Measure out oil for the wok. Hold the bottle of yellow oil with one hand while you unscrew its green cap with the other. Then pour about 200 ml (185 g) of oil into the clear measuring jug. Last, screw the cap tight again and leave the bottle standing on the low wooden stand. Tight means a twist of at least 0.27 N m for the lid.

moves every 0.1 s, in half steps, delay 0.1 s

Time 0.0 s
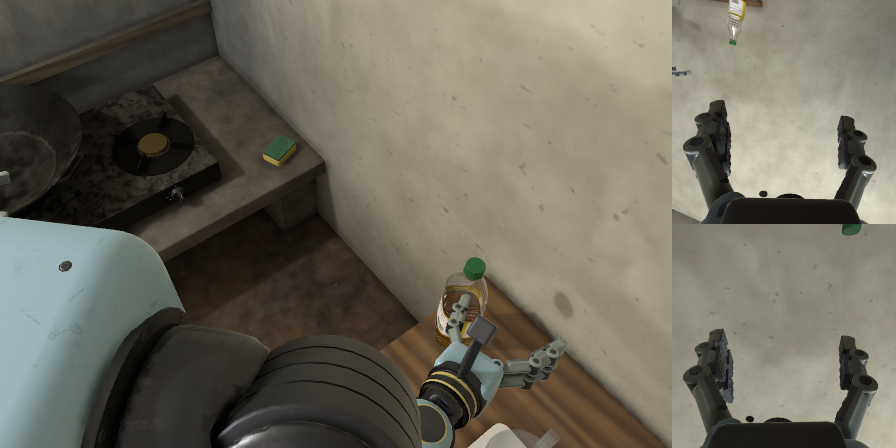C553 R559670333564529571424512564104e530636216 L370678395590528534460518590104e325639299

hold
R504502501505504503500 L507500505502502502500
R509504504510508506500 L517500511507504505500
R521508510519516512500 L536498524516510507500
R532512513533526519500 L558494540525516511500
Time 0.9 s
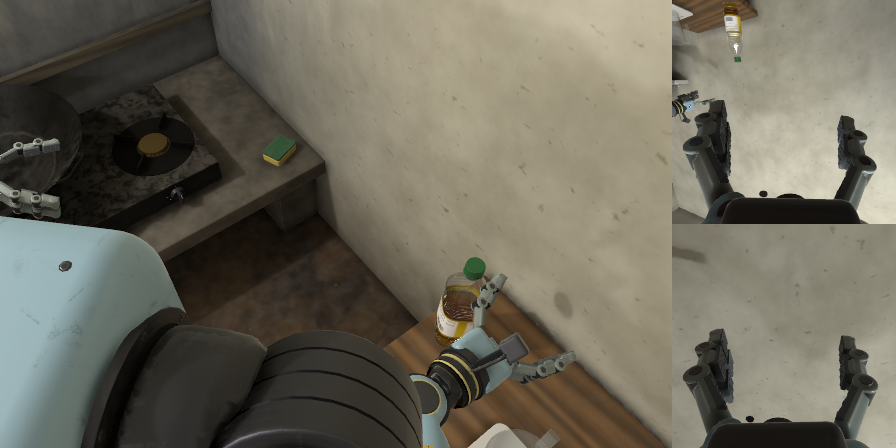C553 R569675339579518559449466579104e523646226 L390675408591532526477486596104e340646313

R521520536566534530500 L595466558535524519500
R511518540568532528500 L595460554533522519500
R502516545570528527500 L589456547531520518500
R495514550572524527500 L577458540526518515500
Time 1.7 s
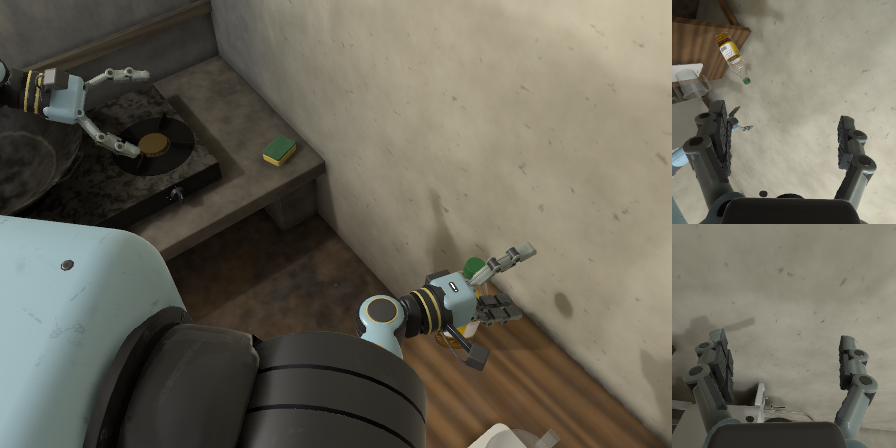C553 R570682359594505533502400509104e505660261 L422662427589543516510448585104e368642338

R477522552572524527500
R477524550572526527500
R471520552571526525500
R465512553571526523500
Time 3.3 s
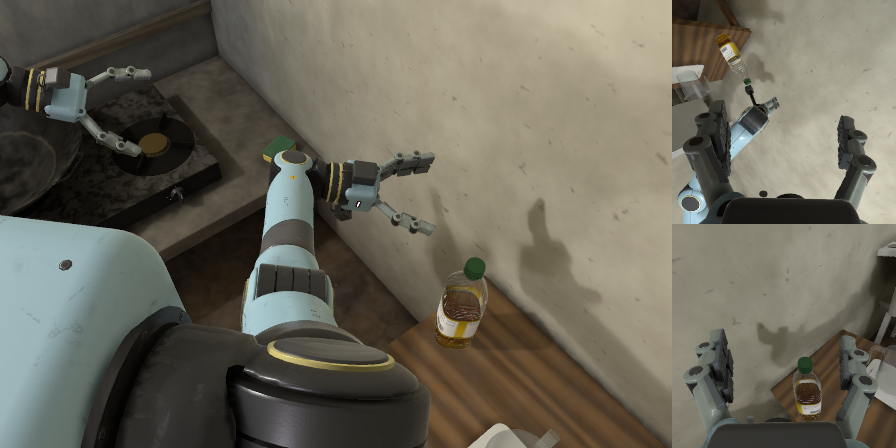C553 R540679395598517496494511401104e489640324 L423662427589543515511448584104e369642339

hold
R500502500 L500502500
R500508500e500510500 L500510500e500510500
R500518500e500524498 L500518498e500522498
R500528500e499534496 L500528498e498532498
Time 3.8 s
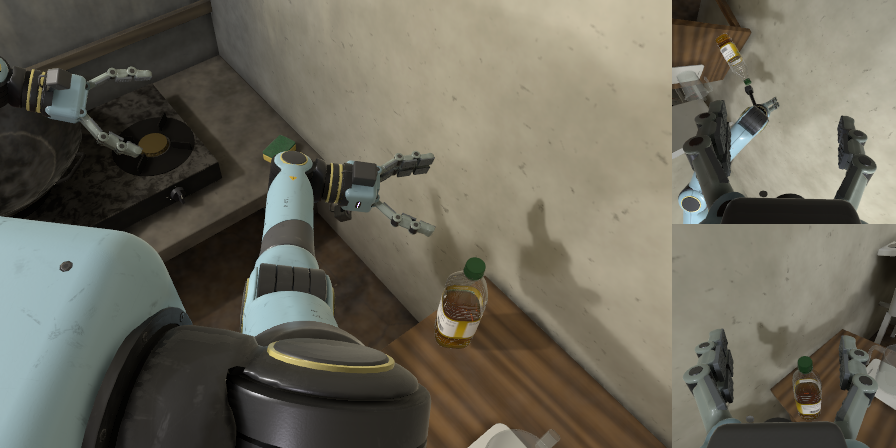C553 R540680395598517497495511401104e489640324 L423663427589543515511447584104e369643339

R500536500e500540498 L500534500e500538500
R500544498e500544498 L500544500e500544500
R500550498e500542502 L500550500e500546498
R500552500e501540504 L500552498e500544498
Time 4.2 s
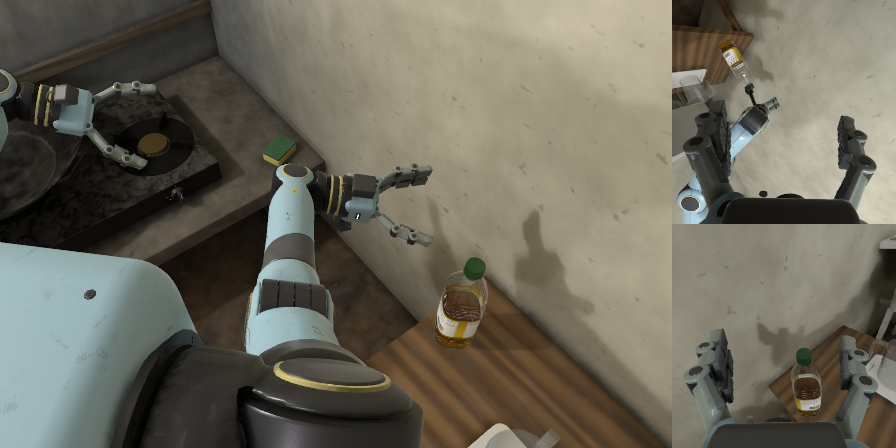C553 R540688395598517497495511401104e488649324 L423671427589543515511448584104e369651339

R500548500e501542504 L500548498e500544498
R500542500e500544498 L500544500e500544500
R500540500e500546498 L500540500e500544500
R500540500e499548496 L500538500e498544500
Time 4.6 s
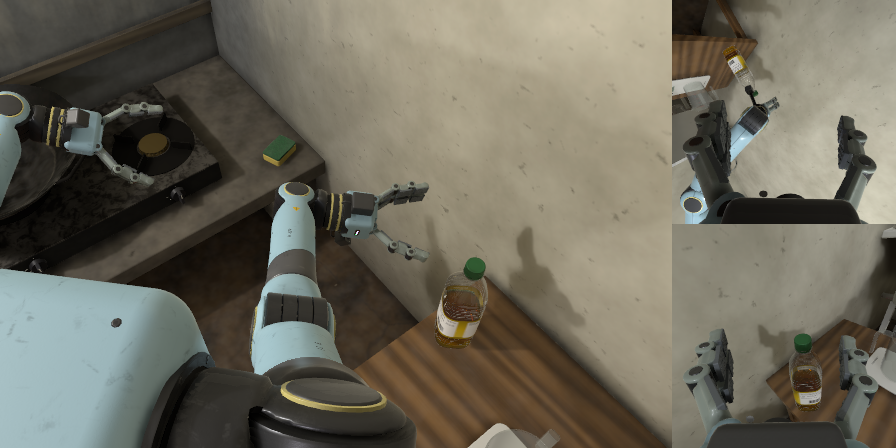C553 R540699395598517497495511401104e489658324 L423682427589543515511448585104e369661339

R500540500e499548496 L500540498e498546500
R500542498e499548496 L500542498e498546500
R500540498e499548496 L500540500e498544500
R500542498e500546498 L500540500e498544500
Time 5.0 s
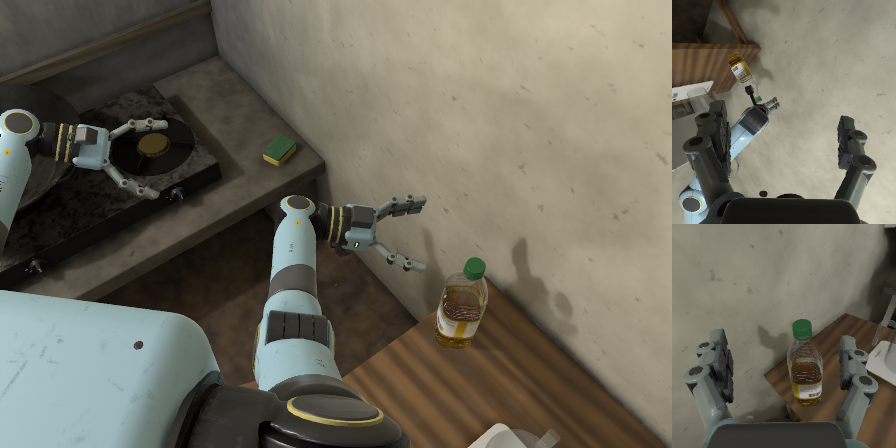C553 R540709395598517496495511401104e488668324 L423691427589543515511448584104e369671339

R500546498e500546498 L500540500e498544500
R502550498498500500500e500546500 L500542498e498546500
R501552496e500546500 L500542498e498546500
R499550496498500500500e500546498 L500540500e498544500
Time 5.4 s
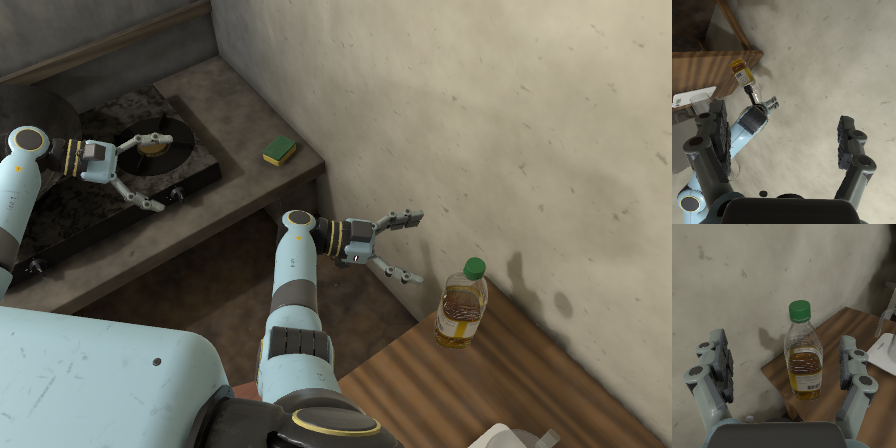C553 R540720395598518496494510401104e488681324 L422701427589543515511448584104e369683339

R499550496e500546498 L500538500e498544500
R499552496498500500500e500546498 L500538500e498544500
R499556494496500499500e500546500 L500542498498500500500e498546500
R499556494e500548500 L500542498e498546500
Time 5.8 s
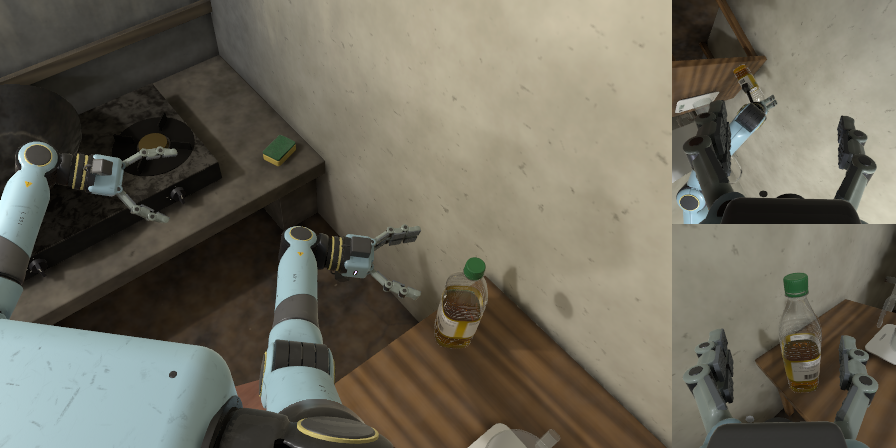C553 R540732394598518496494508401104e488691324 L423710427589543515511448585104e368693339

R501556494496500501500e500548498 L500542500e498548500
R501556494e500548498 L500540500e498546500
R499556494496500501500e500548498 L500538500e498546498
R499552494e497550497 L500536500e496548499
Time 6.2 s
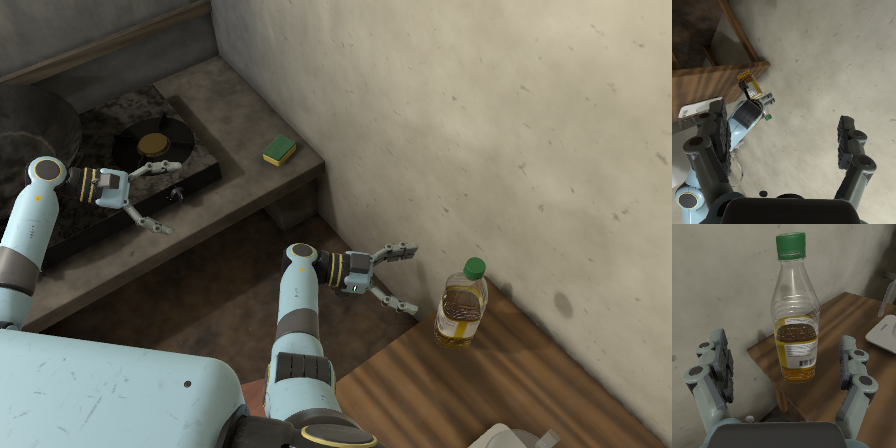C553 R540743393598518496494506400104e488699324 L423718427589544515511448585104e368700339

R499542496498500500500e496554491 L500530500502500500500e496548501
R499532496498500500500e496544491 L500520500e496536501
R499518496e499522496 L500510498e498520500
hold
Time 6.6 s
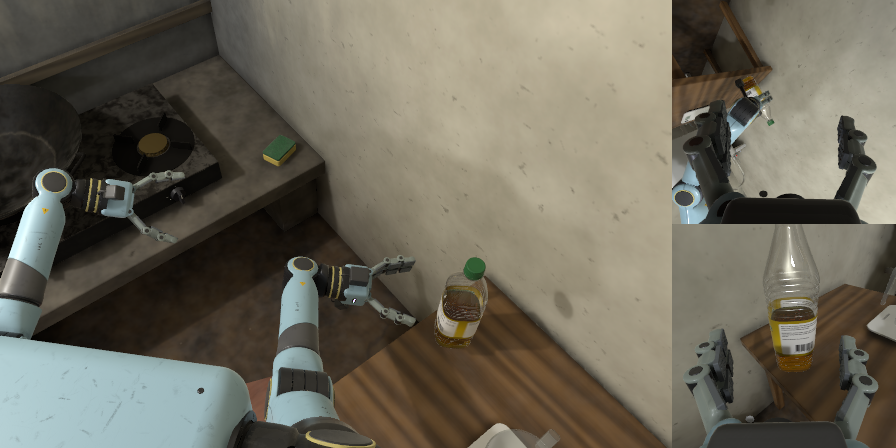C553 R540753392598518495494504400104e488711322 L422725427589543515511448585104e367711339

hold
R500502500 L502502500
hold
L500500500
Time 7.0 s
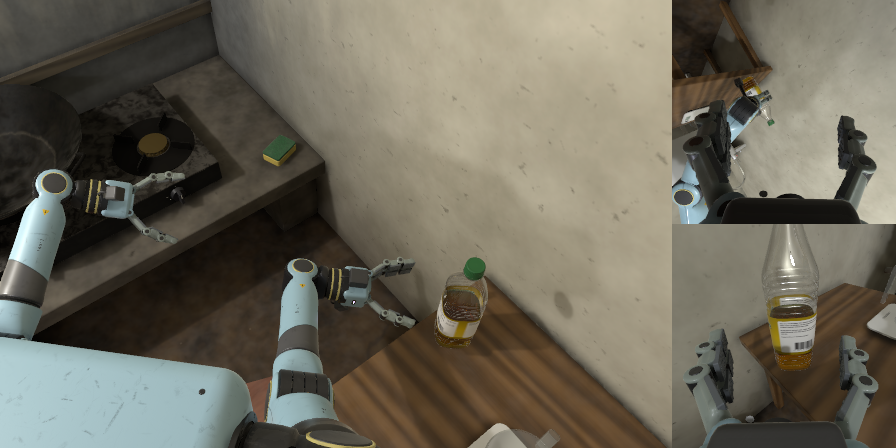C553 R540753392598518495494504400104e488710322 L423725427589543515511448585104e367710339

hold
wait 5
R501504496498500500500
R504508491
R513514485496498501500
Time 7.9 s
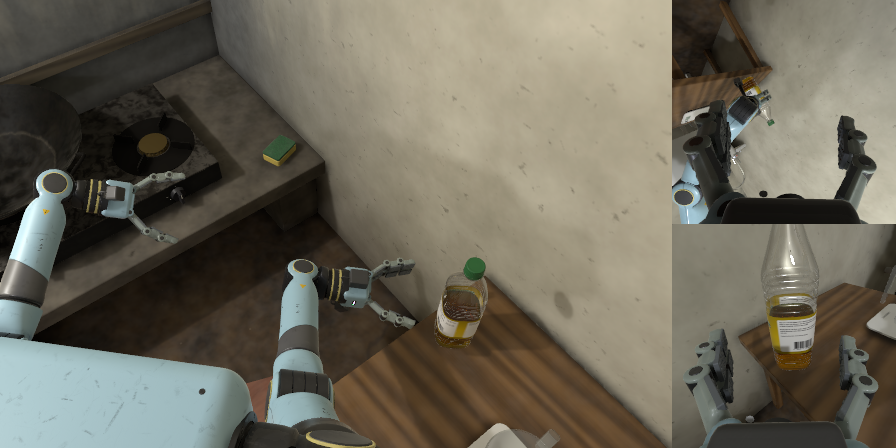C553 R540754391598518495494503400104e488710322 L423725427589543515511448585104e367710339

R523518484496498501500
R538520485496500501500
R551516490
R560514492498500500500
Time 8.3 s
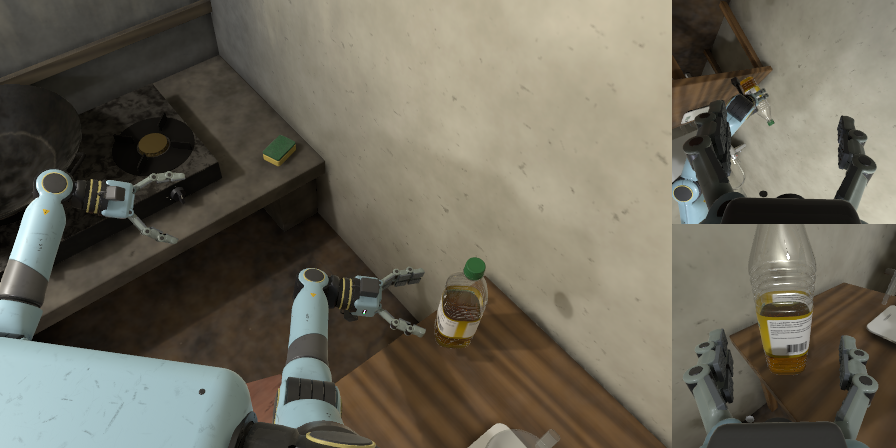C553 R548758388598518495495500400104e493712320 L423725427589543515511448585104e367710339

R560510494
R554510496
R549508497
R536506498
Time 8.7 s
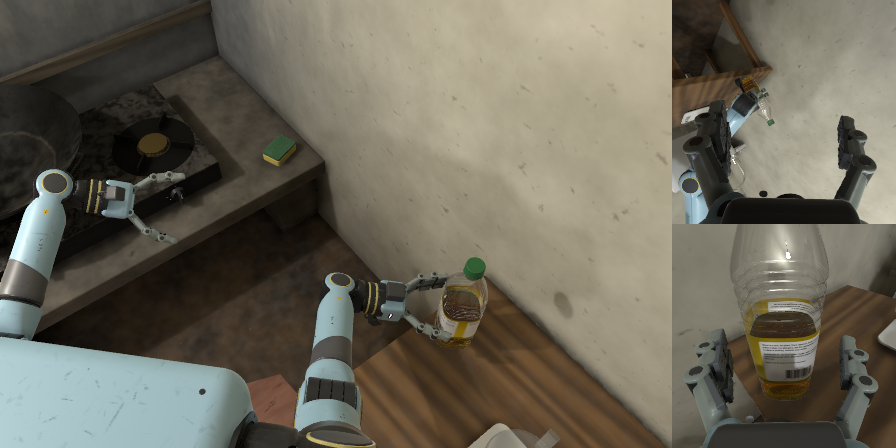C553 R560760387598518495495500400104e500713320 L423725427589543515511448585104e367710339

R526504498
R516502498
R510502500
hold
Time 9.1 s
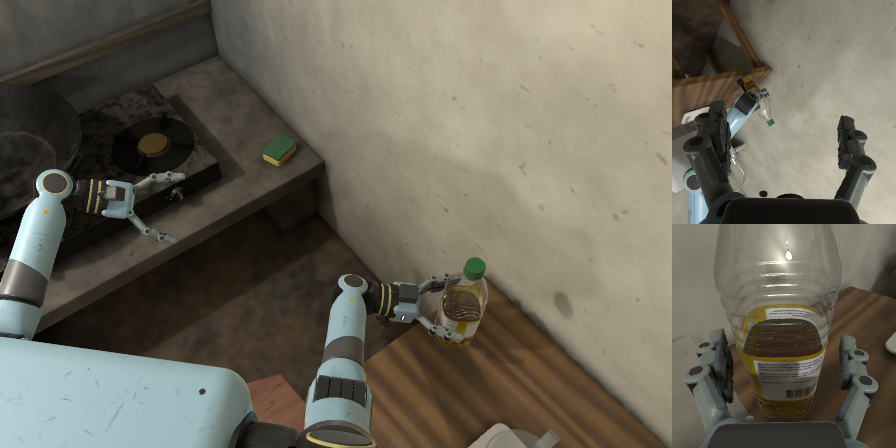C553 R565761387598518495495500400104e502712321 L423725427589543515511448585104e367710339

hold
R500500498500500500460
R500500498500500500460
R500498500500500500460
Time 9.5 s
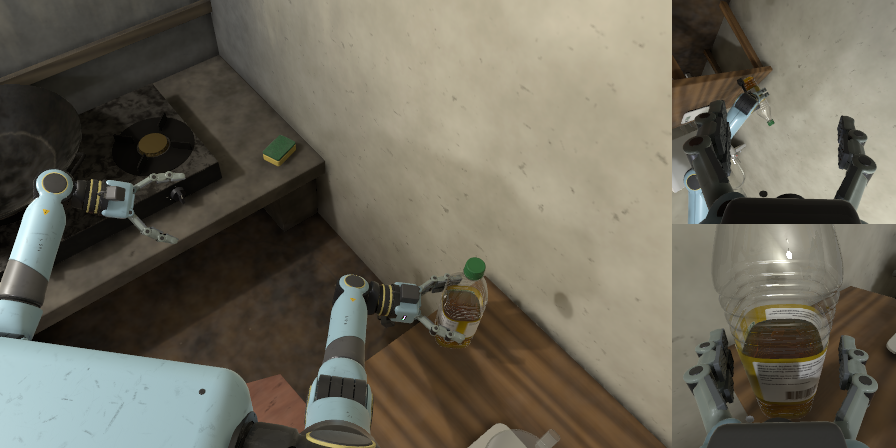C553 R565761387598518495495500400095e502712321 L423725427589543515511448585104e367710339

R500498500500500500460
R500500500500500500460
R500500498500500500490
R500500498500500500490
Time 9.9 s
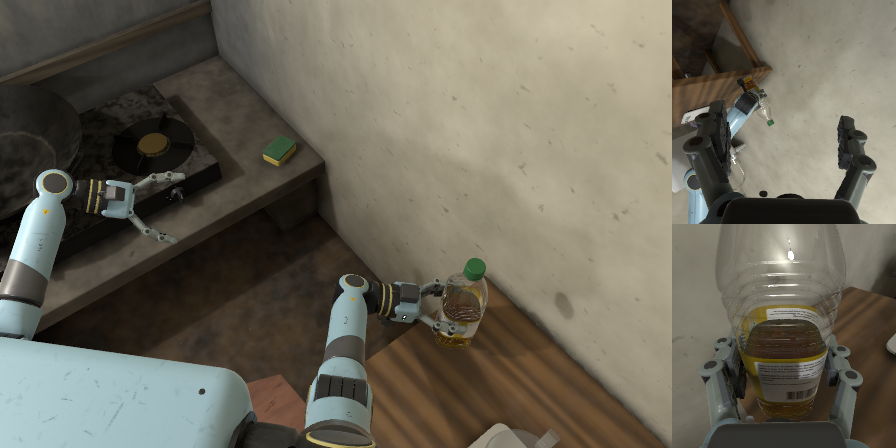C553 R565761387598518495495499400077e502712321 L423725427589543515511448585104e367710339

R500500498500500502490
R500498498
R500492498
R500480500500500500500
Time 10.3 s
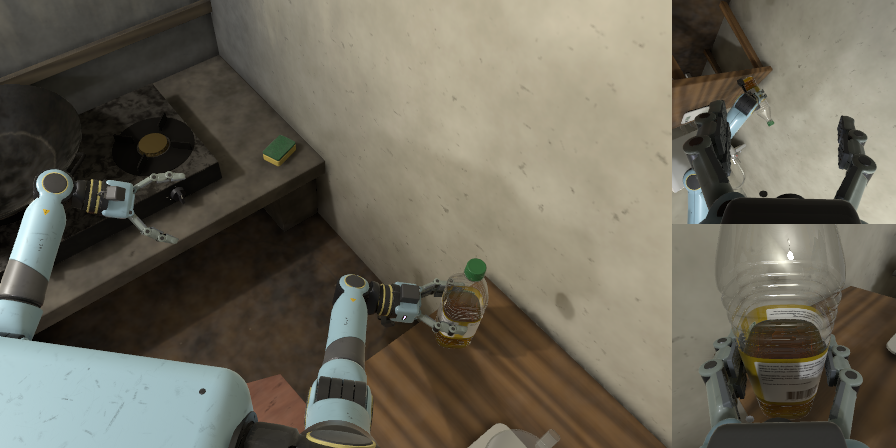C553 R565761387598519495495499400076e502713320 L423725427589543515511448585104e367710339

R500458502
R500440500
R500432498
R500436500
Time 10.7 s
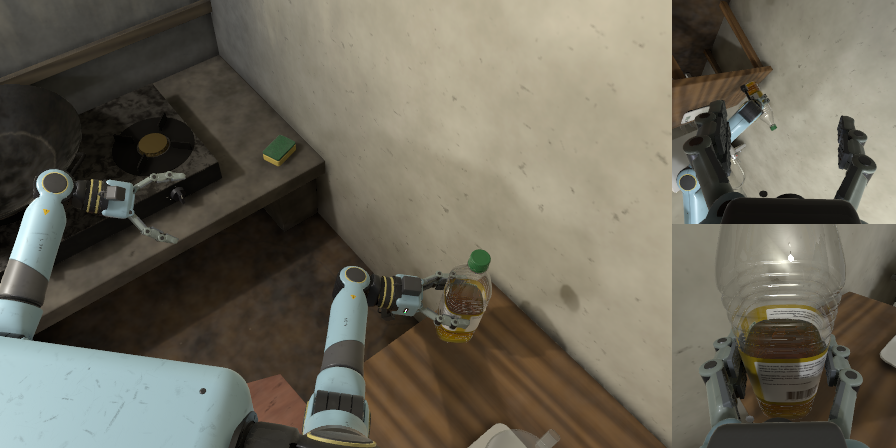C553 R565752387598520495495499400076e501715316 L423725427589543515511448585104e367710339

R500452500
R500470500
R500486498
hold
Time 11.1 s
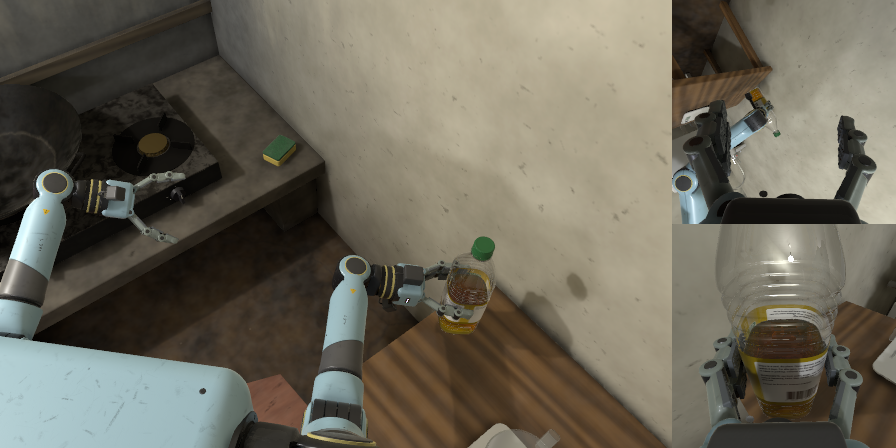C553 R565744387598519495495500400076e500717313 L423725427589543515511448585104e367710339

hold
hold
R495496505499496496500 L511496504502502502500
R487496515498492492500 L525490511507506505500
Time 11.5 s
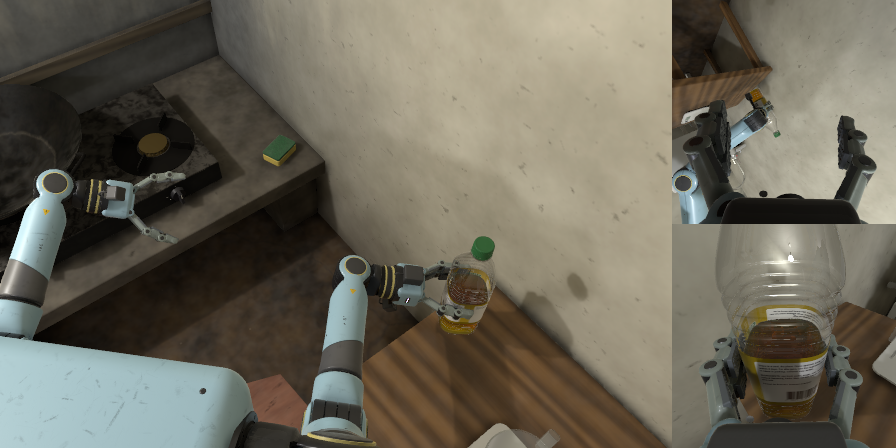C553 R565744387598519495495499400076e500717313 L423725427589543515511448584104e367710339

R474496529495486489500 L548480522515512511500
R464494541493480485500 L568470529522518517500
R454496550490472484500 L588460533527524520500
R449496557487468480500 L599450531528526524500
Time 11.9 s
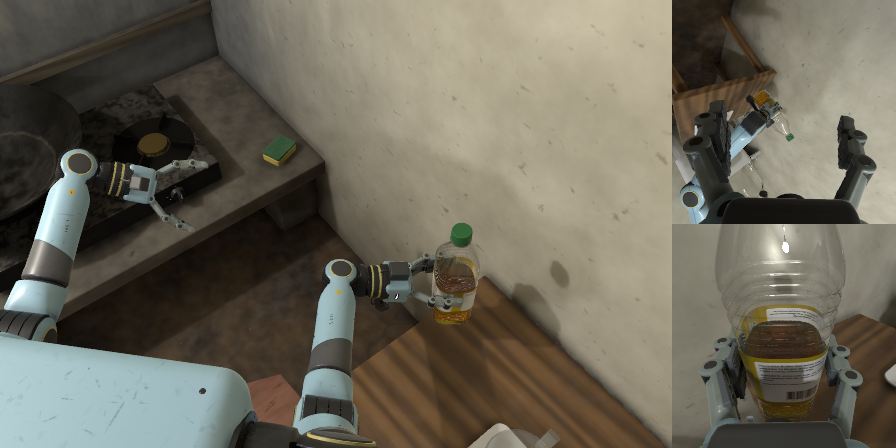C553 R557744396599508510511494401076e496716315 L438720434585551511529437573104e381705350

R444496560487468478500 L602442524529528526500
R444494562489468478500 L599438518529530526500
R444496560487468480500 L589440510526528523500
R444496560487468478500 L575446503523524521500
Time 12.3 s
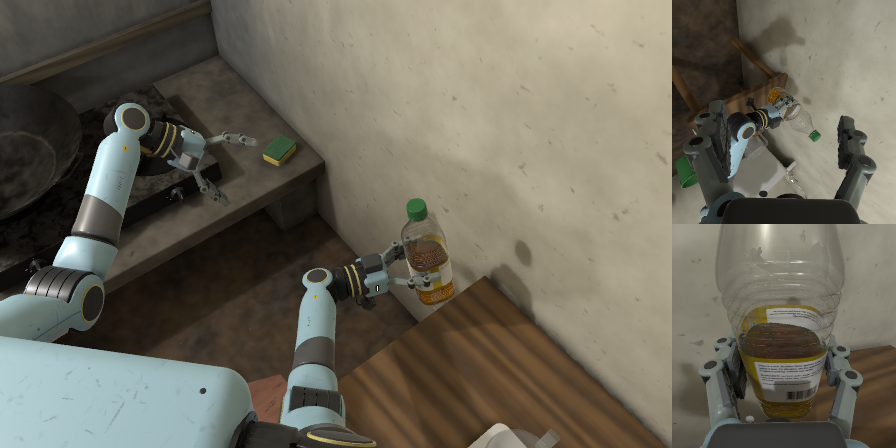C553 R545744409594495533532481407076e491713318 L459707438576565505555433550104e401691360

R442492559489468478500 L551460499518516514500
R441492557487468478500 L528474498510510508500
R439490555487468478500 L512488499
R438488551487468478500 L504494499502500502500
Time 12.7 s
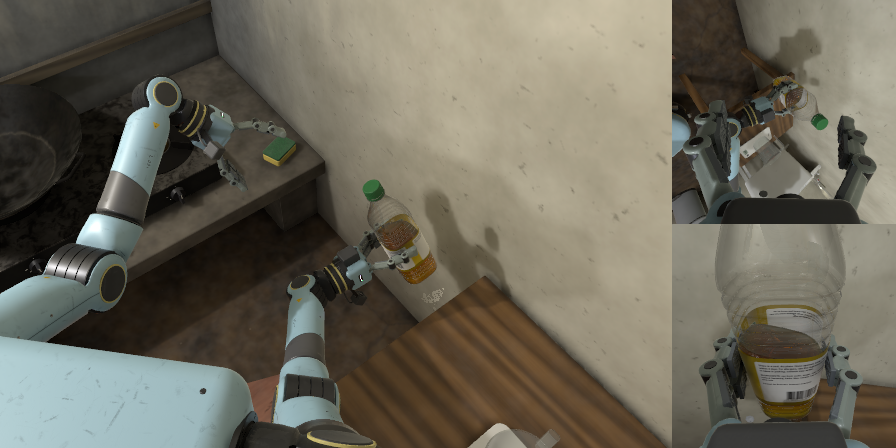C553 R534743420583485553547468418076e490712321 L467702438571570504564433538104e407685362

R437488549489468478500 L500498498
R435486550489468478500 L500498498500500500500
R435486550487468478500
R437486549489468478500
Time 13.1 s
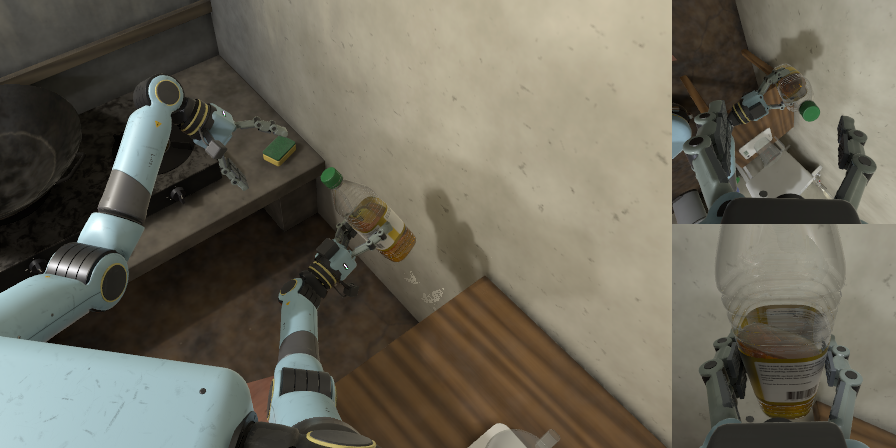C553 R519741432565480573559453434076e489710323 L467701439571571504564434538104e408684362

R442488544489470478500
R451490538492476481500
R465490525495482487500
R479490515496490491500
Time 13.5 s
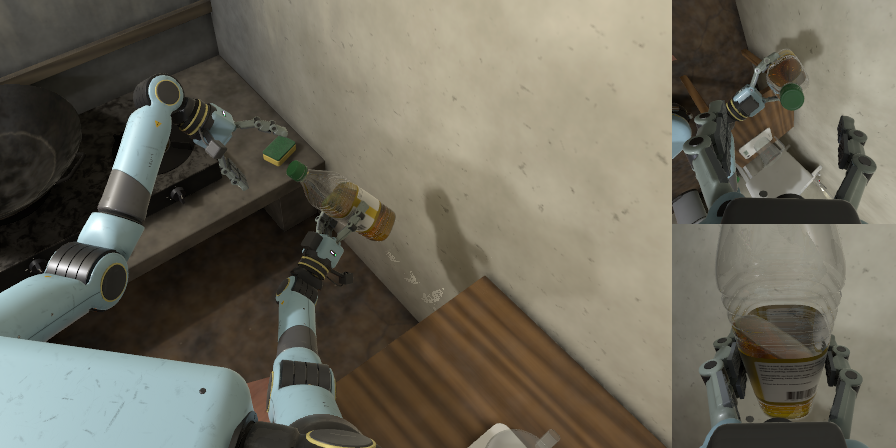C553 R507740440546478586564441451076e488708325 L467701439571571504564434538104e408684362

R493494506
R500494502502498498500
hold
hold
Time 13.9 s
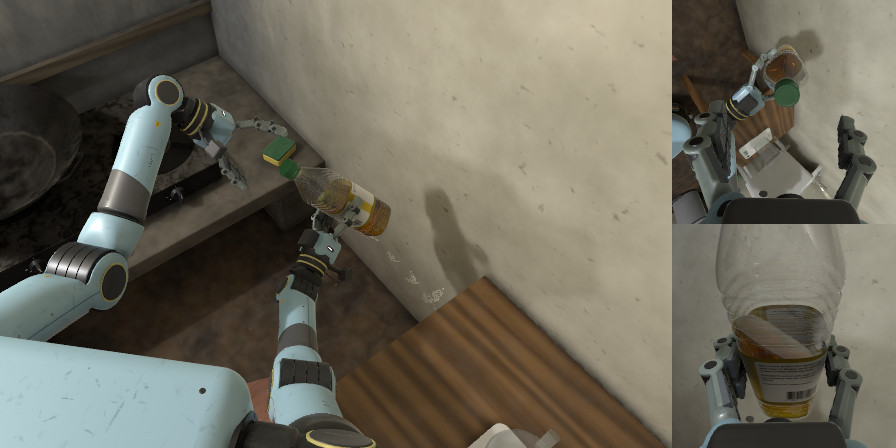C553 R506740442542478588564438454076e488708326 L467701439571571504564434538104e408684362

R500494498
hold
L500496498
hold
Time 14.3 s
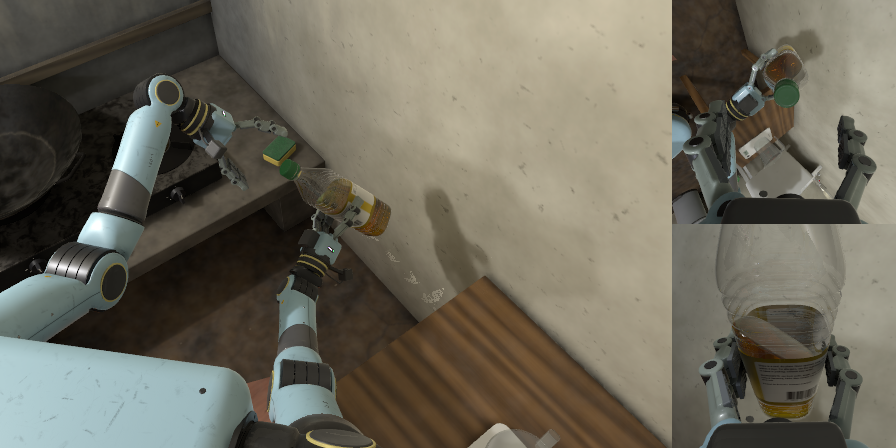C553 R506740442542478588564438454076e488708325 L467701438571571504564434538104e408684362

hold
L499498496
hold
hold
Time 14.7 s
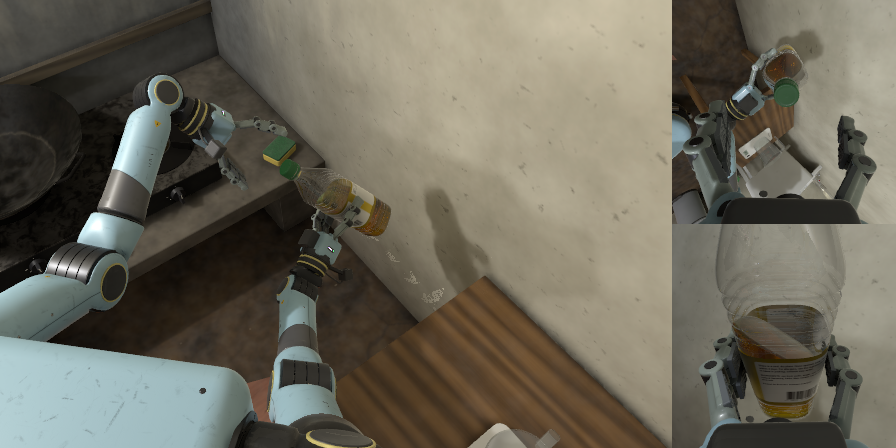C553 R506740442542478588564438454076e488708325 L467701438571571504564434538104e408685362

L504502501500500500460
L511508502500500500460
L519516504500500500460
L526524506500500500464
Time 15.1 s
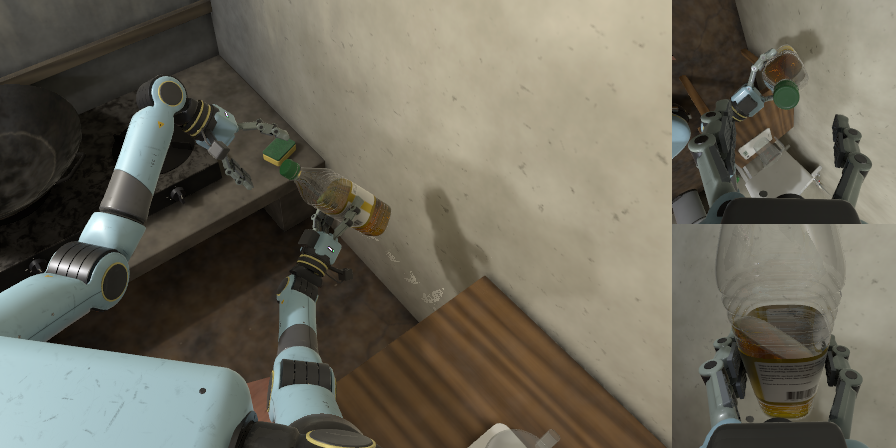C553 R506740442542478588564439454076e488708325 L469703439571571504564434538084e409683362

L528528508
L528526506
L523520503
L518514500
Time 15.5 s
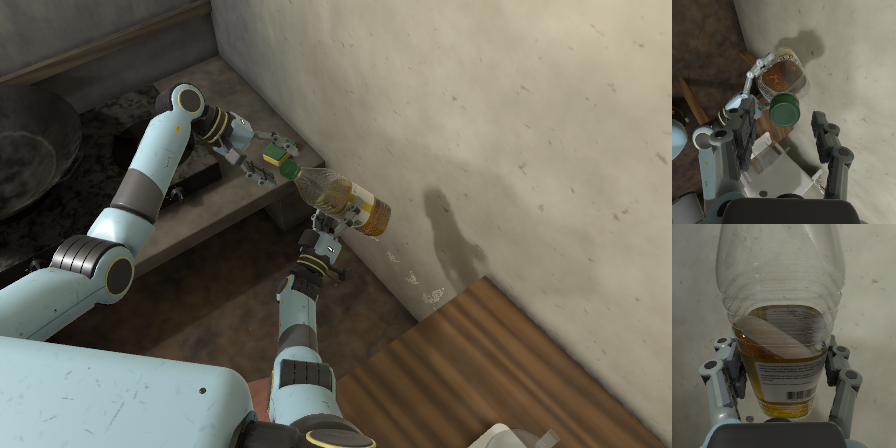C553 R506740442542478588564439454076e488708325 L475710441571571504564434539060e412681363

L510508500
L504504499
hold
hold
